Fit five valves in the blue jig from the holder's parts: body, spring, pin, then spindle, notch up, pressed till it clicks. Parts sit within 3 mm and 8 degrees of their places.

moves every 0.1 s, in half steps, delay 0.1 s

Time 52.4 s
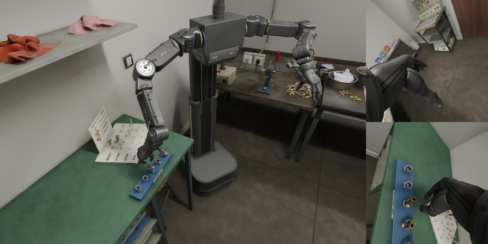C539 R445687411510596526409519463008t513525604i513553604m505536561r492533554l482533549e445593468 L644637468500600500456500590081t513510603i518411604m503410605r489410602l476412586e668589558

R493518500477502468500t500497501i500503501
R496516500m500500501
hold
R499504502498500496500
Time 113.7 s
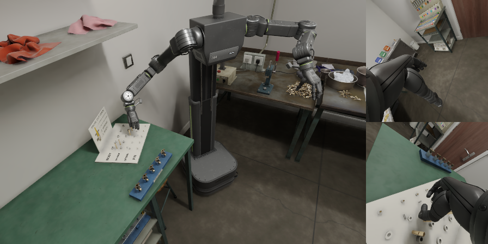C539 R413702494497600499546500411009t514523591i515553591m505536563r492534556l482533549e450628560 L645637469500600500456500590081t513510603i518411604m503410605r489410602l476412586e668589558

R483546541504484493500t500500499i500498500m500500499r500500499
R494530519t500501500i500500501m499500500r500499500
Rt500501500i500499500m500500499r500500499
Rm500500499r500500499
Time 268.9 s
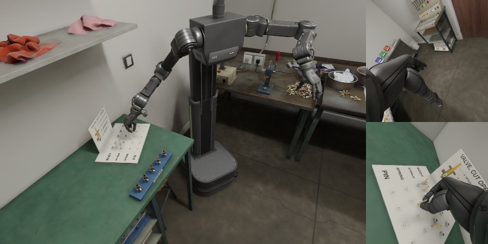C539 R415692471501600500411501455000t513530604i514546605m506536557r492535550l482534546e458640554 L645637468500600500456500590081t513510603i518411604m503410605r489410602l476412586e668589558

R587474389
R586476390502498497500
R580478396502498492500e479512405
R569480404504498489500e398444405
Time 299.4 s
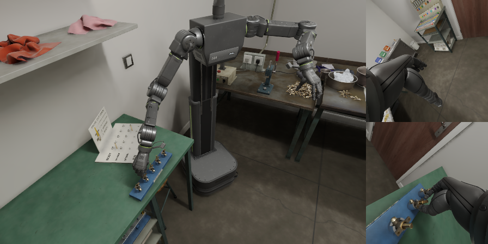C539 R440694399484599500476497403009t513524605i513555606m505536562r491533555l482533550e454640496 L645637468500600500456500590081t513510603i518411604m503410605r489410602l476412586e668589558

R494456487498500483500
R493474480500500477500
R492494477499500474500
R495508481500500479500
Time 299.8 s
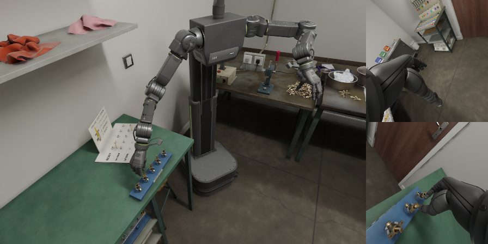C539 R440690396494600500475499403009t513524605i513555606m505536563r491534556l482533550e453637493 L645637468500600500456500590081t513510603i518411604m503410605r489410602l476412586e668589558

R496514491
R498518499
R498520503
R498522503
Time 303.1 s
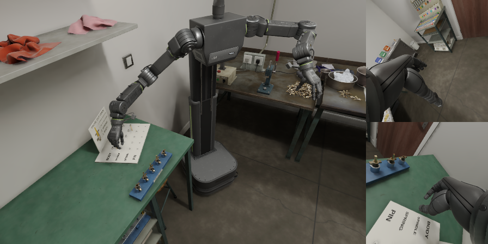C539 R403683439500600500476500403009t513524605i513554605m505536563r491534556l482533550e439631529 L645637468500600500456500590081t513510603i518411604m503410605r489410602l476412586e668589558

R406536615
R413548607
R434554582
R456554556
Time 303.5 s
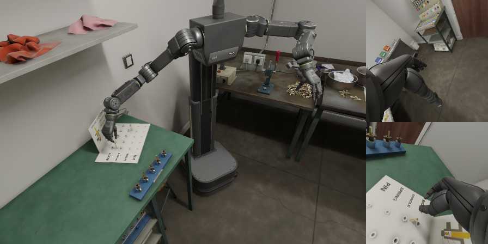C539 R389691457501600500476500403009t513524605i513554605m505536563r491534556l482533550e439630535 L644637468500600500456500590081t513510603i518411604m503410605r489410602l476412586e668589558

R478540531
hold
hold
hold
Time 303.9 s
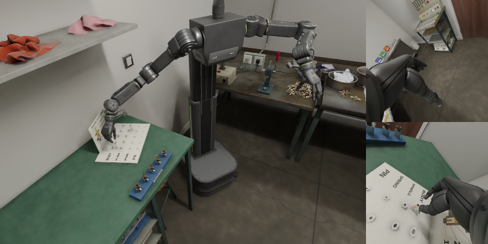C539 R387695460500600500476500403009t513524605i513554605m505536563r491534556l482533550e440631534 L644637468500600500456500590081t513510603i518411604m503410605r489410602l476412586e668589558

hold
hold
R499514502
R499530502
R499542502
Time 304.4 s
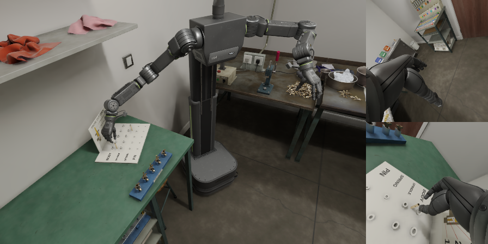C539 R387697460500600500476500403009t513524605i513554605m505536563r491534556l482533550e440632533 L645637468500600500456500590081t513510603i518411604m503410605r489410602l476412586e668589558

R500544500
R502542501
R501538503t500504499i500499500
R501528503t500507500i500497501
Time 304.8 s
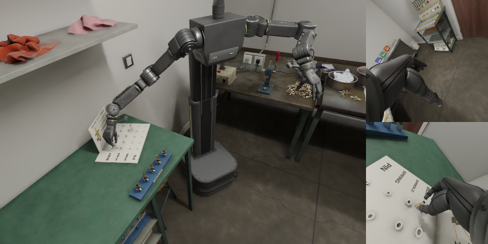C539 R387704460500600500476500403008t513525605i513554605m505536563r491534556l482533550e441634529 L644637468500600500456500590081t513510603i518411604m503410605r489410602l476412586e668589558

Rt500506500
Rt500505500i500495500
R501502503t500505500i501493500
Rt500505500i501493500
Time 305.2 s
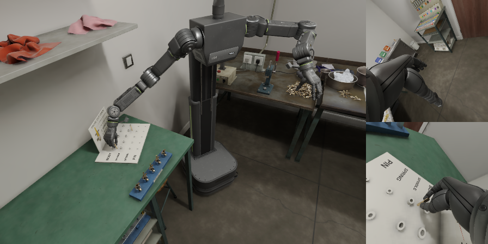C539 R387706460500600500476500403000t513531605i513549606m505536563r491534556l482533550e442635527 L645637468500600500456500590081t513510603i518411604m503410605r489410602l476412586e668589558

Rt500501499i500496499
Rt501506498i501494497m500500498r500500499l500500499
Rm501500497r500500498l501500498
Rt501511497i501493497r500500497
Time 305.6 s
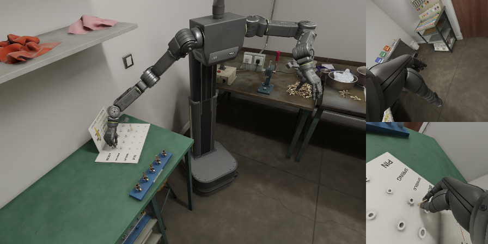C539 R387706460500600500476500403000t512531605i513547606m505536561r491534555l482533549e442635527 L645637468500600500456500590081t513510603i518411604m503410605r489410602l476412586e668589558

R501490503t501510498m500500497l501500498
R501480503
R501480503i501491498m500500498r500501498l500500498
hold
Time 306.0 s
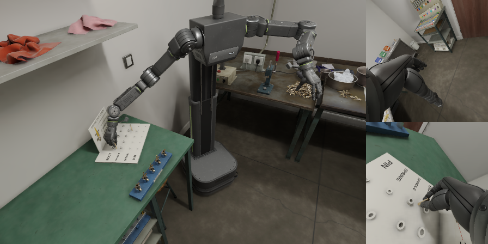C539 R387704460500600500476500403000t512533605i513548606m505536558r492534552l482533547e442634529 L645637468500600500456500590081t513510603i518411604m503410605r489410602l476412586e668589558

hold
Rm500501499r500501499l500501499
hold
hold
R507478492
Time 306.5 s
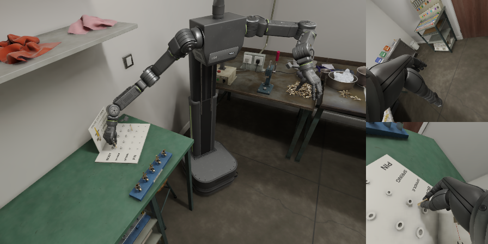C539 R387704460500600500476500403000t512533605i513548607m505537557r492535551l482534545e441634529 L644637468500600500456500590081t513510603i518411604m503410605r489410602l476412586e668589558

R515456478
R533440450
R552436421501500498500
R570444397
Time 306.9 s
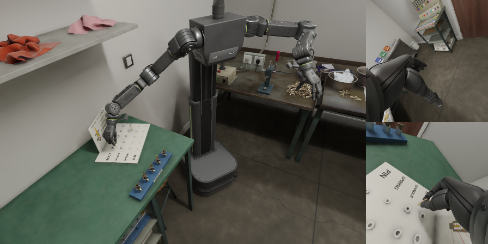C539 R391696453500600500476500403000t512533605i513548607m505537557r492535551l482534545e440632530 L644637468500600500456500590081t513510603i518411604m503410605r489410602l476412586e668589558

R578452384502500497500
R582460377
R583466375
R582468374501500498500
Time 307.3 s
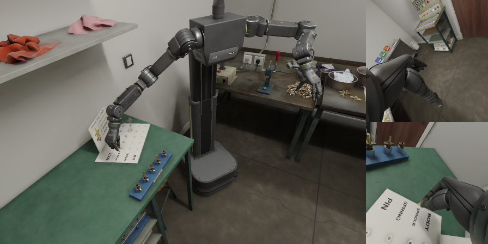C539 R403690434501600502476502403000t512533605i513548607m505537557r492535551l482534545e440632521 L645637468500600500456500590081t513510603i518411604m503410605r489410602l476412586e668589558

R583470375
R582472377493500500500
R585474380486500501500
R586478383477500503500
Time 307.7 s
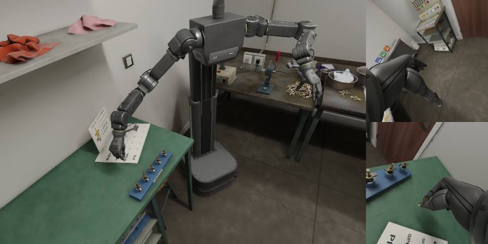C539 R416686414501600500475500403000t512533605i513548607m505537557r492535551l482534545e442633507 L644637468500600500456500590081t513510603i518411604m503410605r489410602l476412586e668589558

R587482384475500504500
R586496386474498506500
R581510392472498505500
R565526420472498505500
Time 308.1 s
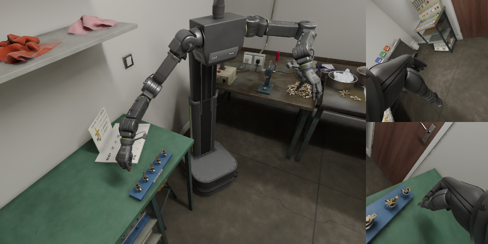C539 R430685393498599485476485404000t512533605i513548607m505537557r492535551l482534545e450636496 L645637468500600500456500590081t513510603i518411604m503410605r489410602l476412586e668589558

R546536448472500505500
R526532478479500504500
R513520494
hold
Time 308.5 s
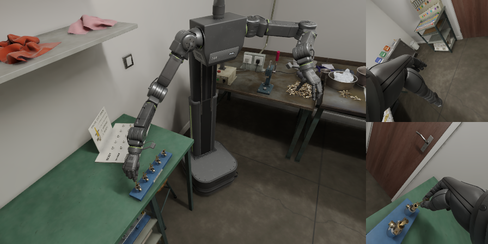C539 R434690388497597475477475406000t512533605i513548607m505537557r492535551l482534545e456639493 L645637468500600500456500590081t513510603i518411604m503410605r489410602l476412586e668589558

Rt502508497
hold
hold
R501500503497500501500
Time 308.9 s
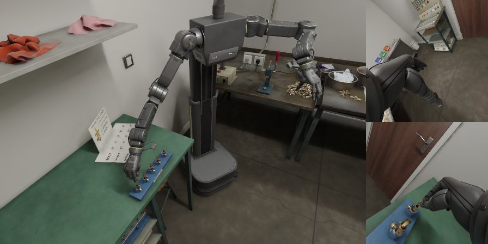C539 R435690388496597474477474406000t513533605i513548607m505537557r492535551l482534545e456639493 L645637468500600500456500590081t513510603i518411604m503410605r489410602l476412586e668589558

R500502507490500501500
R499506509482500503500
R499510509482500503500
R500510507
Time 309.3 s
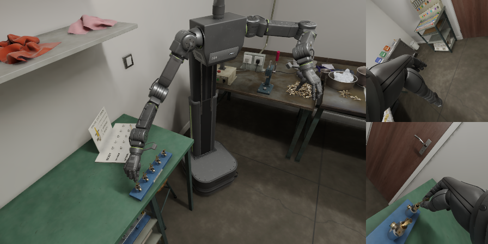C539 R434691388495595468477468408000t513533605i513548607m505537557r492535551l482534545e457641495 L645637468500600500456500590081t513510603i518411604m503410605r489410602l476412586e668589558

R500508507
R502504508
R501500503511500497500
R499498495526500494500
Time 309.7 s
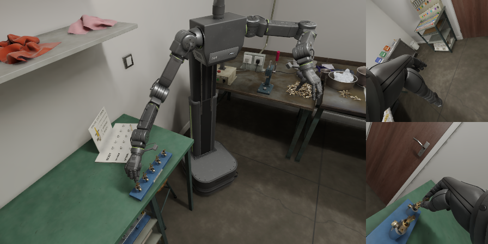C539 R435692389495594467477466409000t513533605i513548607m505537557r492535551l482534545e457642496 L645637468500600500456500590081t513510603i518411604m503410605r489410602l476412586e668589558

R496496486540500491500
R496498484545500489500
R496500486538500490500
R497504494525500493500
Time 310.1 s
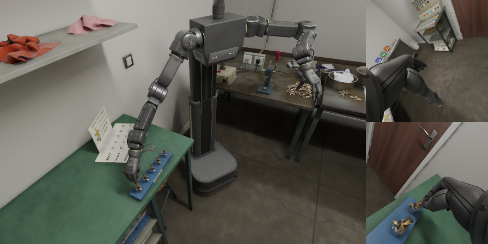C539 R434693387501599489476490404000t513533605i513548607m505537557r492535551l482534545e457635486 L645637468500600500456500590081t513510603i518411604m503410605r489410602l476412586e668589558

R497508498514500496500
R497510501508500498500
R500512500505500499500
R500510500
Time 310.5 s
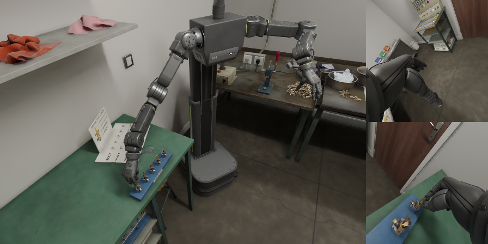C539 R434695387502600494476495403000t513533605i513548607m505537557r492535551l482534545e458633481 L644637468500600500456500590081t513510603i518411604m503410605r489410602l476412586e668589558

hold
hold
hold
hold
hold
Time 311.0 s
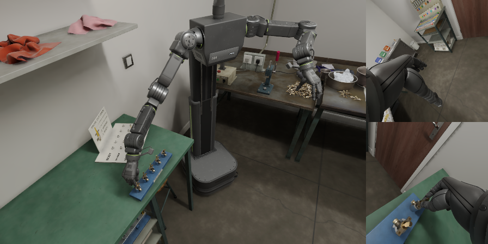C539 R434696386502600495476495403000t513533605i513548607m505537557r492535551l482534545e458632480 L644637468500600500456500590081t513510603i518411604m503410605r489410602l476412586e668589558

hold
Rt501504499i501495498
Rt500501500i500499500
Rt500499500i500501500
Rt500499500i500502500
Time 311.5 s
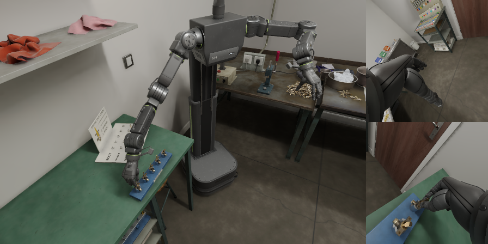C539 R434696386502600495476495403000t513532605i513550607m505537557r492535551l482534545e458632480 L645637468500600500456500590081t513510603i518411604m503410605r489410602l476412586e668589558

Rt500498500i500502500
Rt500498500i499504500
Rt500493499i498510499m500500502r500500501l500500501
Rt500493499i498513499m500499504r500500502l500499502
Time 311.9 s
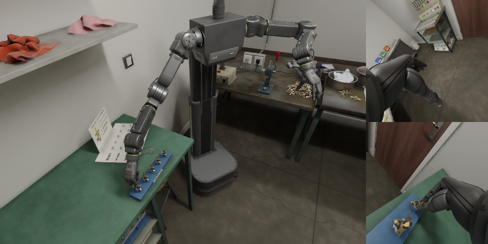C539 R434696386502600495476495403006t513526605i513552607m505537558r492535551l482534546e458632480 L645637468500600500456500590081t513510603i518411604m503410605r489410602l476412586e668589558

Rt500495499i499506498l501499502
Rt500499500i500501499m500500502r500500502l501499502
Rm500500502
Ri500498500r500500502l500500502
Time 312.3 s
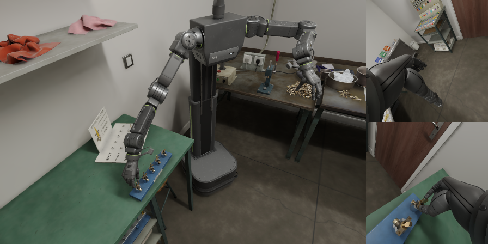C539 R434696386502600495476495403010t513524605i512556605m506536561r492535553l482532548e458632480 L645637468500600500456500590081t513510603i518411604m503410605r489410602l476412586e668589558

R501490503
R501472503i500499500
R500458500502506501500r500499501l500500501
R499456497504516500500
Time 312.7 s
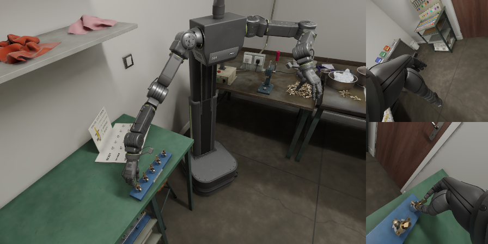C539 R434693386502600495475496403009t513524605i512555605m506536562r492535555l482533550e457633481 L645637468500600500456500590081t513510603i518411604m503410605r489410602l476412586e668589558

R495464493504530500500
R492476486506540501500
R489490482505546503500
R491502483505544503500
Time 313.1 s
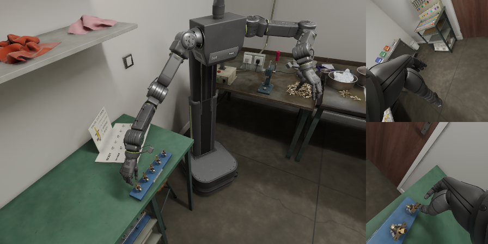C539 R433689384501600498458498409009t513524605i512555605m506536562r492534555l482533550e459631478 L645637468500600500456500590081t513510603i518411604m503410605r489410602l476412586e668589558

R494512487505536503500
R497516494
R498518499
R498516503
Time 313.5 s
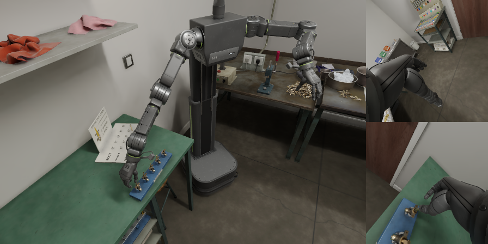C539 R432691382500600500444500417008t513525605i512555605m506536562r492534555l482533550e463629473 L645637468500600500456500590081t513510603i518411604m503410605r489410602l476412586e668589558

R499520506
R500522504
R498524503t499498500
Rt499496501
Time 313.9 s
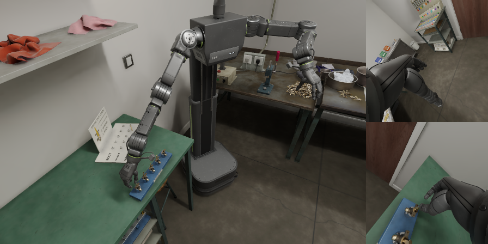C539 R432691383500600500444500417006t514527604i512555605m506536562r492534555l482533550e464628471 L645637469500600500456500590081t513510603i518411604m503410605r489410602l476412586e668589558

hold
Rt498494502
R496518502
R496510502t498493502
R498500503
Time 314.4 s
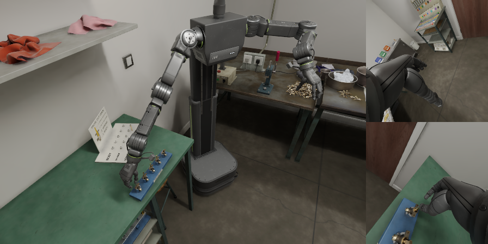C539 R432691382500600500444500417007t513526604i512555605m506536562r492534555l482533550e464628471 L645637469500600500456500590081t513510603i518411604m503410605r489410602l476412586e668589558

R498488503t498493502
R500484504
R500484504
Rt500502499
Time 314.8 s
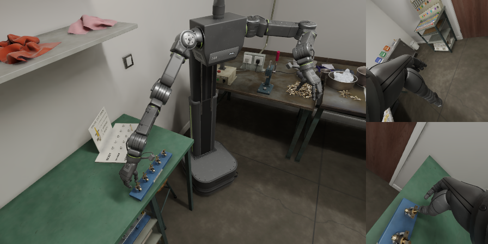C539 R432690382500600500444500417013t511520606i512555605m506536562r492534555l482533550e463630474 L644637468500600500456500590081t513510603i518411604m503410605r489410602l476412586e668589558

Rt501504499
Rt501504499
hold
hold
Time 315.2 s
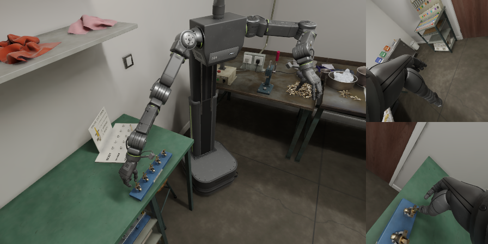C539 R432689383500600500444500417010t512523605i512555605m506536562r492534555l482533550e463630474 L645637468500600500456500590081t513510603i518411604m503410605r489410602l476412586e668589558

R501476503
R505456507500494500500t500498500i500502500
R521448519500478500500
R540456535500458500500
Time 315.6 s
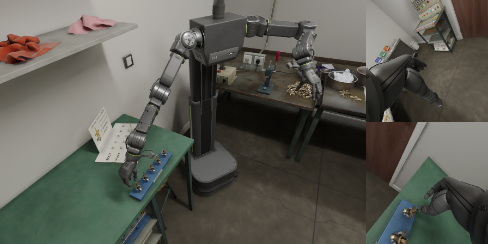C539 R432685383500600500445500416011t512523605i513556605m506536562r492534555l482533550e460631476 L644637468500600500456500590081t513510603i518411604m503410605r489410602l476412586e668589558

R562478549500438500500
R575500559500424500500
R583520564501416498500
R584530567501412498500
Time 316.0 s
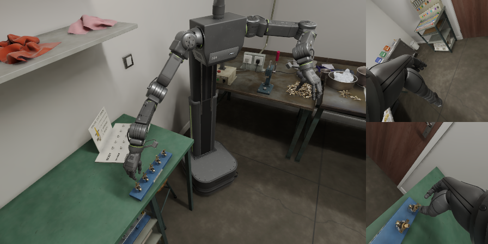C539 R441682389499600500475500403012t512522605i513557605m506536562r492534555l482533550e454635488 L645637468500600500456500590081t513510603i518411604m503410605r489410602l476412586e668589558

R586538568501412498500
R586542568499412497500
R586546568499412497500
R585552565499412497500
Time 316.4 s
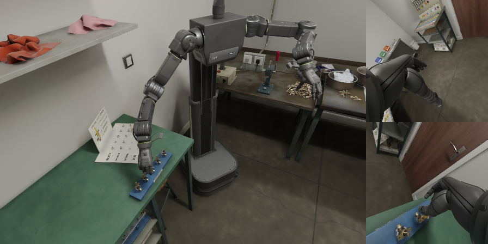C539 R455688399499600500521500402012t512522605i513557605m506536562r492534555l482533550e450636496 L645637468500600500456500590081t513510603i518411604m503410605r489410602l476412586e668589558

R581564563501414498500
R575574559501420498500
R557574545501438498500
R538566531499460497500
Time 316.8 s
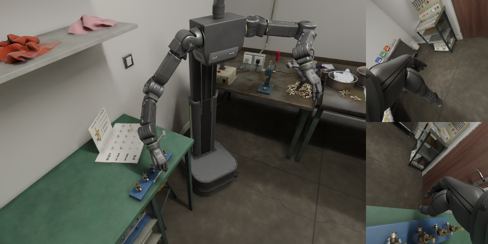C539 R467698409499600500562501422012t512522605i513557605m506536562r492534555l482533550e451638497 L645637468500600500456500590081t513510603i518411604m503410605r489410602l476412586e668589558

R520544518
hold
R504508505500496500500
hold
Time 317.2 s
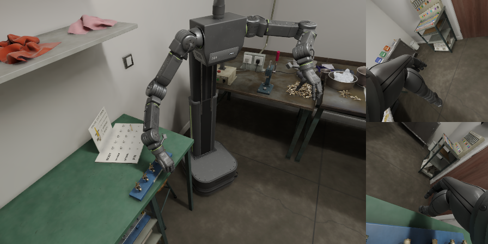C539 R471705411500600500571500430012t512522605i513557605m506536562r492534555l482533550e454639496 L645637468500600500456500590081t513510603i518411604m503410605r489410602l476412586e668589558

R501500503
hold
hold
R494498503503500506500
R487498506506500513500
